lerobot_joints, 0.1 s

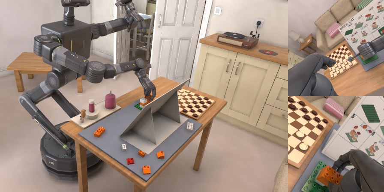R joints 81 -3 -87 68 36 -86 90, 583 80 75, 1 0 -100, 96 -29 1, 25, tips 15 25 124, 23 66 125, 6 65 125, -10 43 56, -22 42 51. L joints 112 62 -52 123 94 -106 51, 377 245 427, 1 0 -100, -98 17 -1, 96, tips 15 12 123, 21 -106 124, 4 -106 125, -13 -107 122, -28 -104 102. Torso joints 206. Base. Camera 1028 -1103 785, -33 81 -49, 91 42 8
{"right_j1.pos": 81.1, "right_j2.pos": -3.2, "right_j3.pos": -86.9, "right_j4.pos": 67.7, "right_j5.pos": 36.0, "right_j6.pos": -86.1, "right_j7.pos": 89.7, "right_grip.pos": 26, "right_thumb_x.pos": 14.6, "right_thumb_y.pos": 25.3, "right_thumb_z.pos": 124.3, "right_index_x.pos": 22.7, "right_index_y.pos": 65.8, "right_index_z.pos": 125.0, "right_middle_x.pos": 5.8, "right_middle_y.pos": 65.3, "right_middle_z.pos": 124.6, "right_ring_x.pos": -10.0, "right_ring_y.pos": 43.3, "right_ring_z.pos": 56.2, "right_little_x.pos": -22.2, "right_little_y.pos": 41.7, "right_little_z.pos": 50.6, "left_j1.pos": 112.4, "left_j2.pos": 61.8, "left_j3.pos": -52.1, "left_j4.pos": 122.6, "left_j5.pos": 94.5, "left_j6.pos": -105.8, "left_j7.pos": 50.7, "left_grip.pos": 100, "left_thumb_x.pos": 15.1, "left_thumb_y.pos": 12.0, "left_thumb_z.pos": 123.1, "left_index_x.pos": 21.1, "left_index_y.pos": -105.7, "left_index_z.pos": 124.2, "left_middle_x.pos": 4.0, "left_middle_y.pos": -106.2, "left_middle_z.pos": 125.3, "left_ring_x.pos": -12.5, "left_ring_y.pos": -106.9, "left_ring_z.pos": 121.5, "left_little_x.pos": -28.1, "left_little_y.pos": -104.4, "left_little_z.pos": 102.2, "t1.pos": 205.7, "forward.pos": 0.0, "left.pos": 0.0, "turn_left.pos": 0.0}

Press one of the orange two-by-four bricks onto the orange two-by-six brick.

{"right_j1.pos": 81.0, "right_j2.pos": -3.1, "right_j3.pos": -86.9, "right_j4.pos": 67.8, "right_j5.pos": 36.2, "right_j6.pos": -86.5, "right_j7.pos": 89.6, "right_grip.pos": 11, "right_thumb_x.pos": 18.1, "right_thumb_y.pos": 58.0, "right_thumb_z.pos": 112.3, "right_index_x.pos": 21.3, "right_index_y.pos": 52.0, "right_index_z.pos": 120.8, "right_middle_x.pos": 5.3, "right_middle_y.pos": 49.0, "right_middle_z.pos": 118.2, "right_ring_x.pos": -10.0, "right_ring_y.pos": 43.4, "right_ring_z.pos": 56.1, "right_little_x.pos": -21.9, "right_little_y.pos": 41.7, "right_little_z.pos": 50.5, "left_j1.pos": 112.6, "left_j2.pos": 61.7, "left_j3.pos": -52.1, "left_j4.pos": 122.4, "left_j5.pos": 94.5, "left_j6.pos": -106.0, "left_j7.pos": 50.7, "left_grip.pos": 100, "left_thumb_x.pos": 15.1, "left_thumb_y.pos": 12.0, "left_thumb_z.pos": 123.1, "left_index_x.pos": 21.1, "left_index_y.pos": -105.7, "left_index_z.pos": 124.2, "left_middle_x.pos": 4.0, "left_middle_y.pos": -106.2, "left_middle_z.pos": 125.3, "left_ring_x.pos": -12.5, "left_ring_y.pos": -106.9, "left_ring_z.pos": 121.5, "left_little_x.pos": -28.1, "left_little_y.pos": -104.4, "left_little_z.pos": 102.2, "t1.pos": 204.9, "forward.pos": 0.1, "left.pos": -0.2, "turn_left.pos": 0.0}
